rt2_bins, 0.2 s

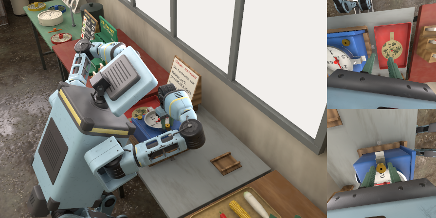R 442 -39 206, -1 1 -100, -100 -5 1, 36. L 407 252 255, 1 0 -100, 32 95 0, 36. Base. Camera -245 -1228 1397, 38 68 -62, 86 -50 -2

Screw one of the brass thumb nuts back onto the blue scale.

0 129 128 128 129 125 218 172 128 128 128 128 128 128 172 128 128 128
